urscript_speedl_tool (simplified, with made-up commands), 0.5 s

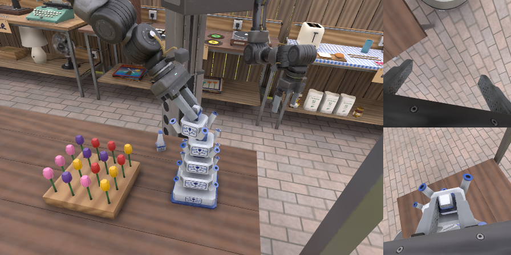R 30 330 521, 65 72 -24, -37 3 -93, 27. L 410 469 829, 0 100 0, 82 0 58, 110. Camera 691, 4 59 81, 100 -7 0

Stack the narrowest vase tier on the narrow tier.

right: speedl(in_tool([-0.010, -0.091, 0.040, 0.25, 0.00, -0.32]), a=5)
right: rq_move(214)
left: speedl(in_tool([0.000, 0.000, 0.000, 0.00, 0.00, 0.00]), a=5)
left: rq_move(0)
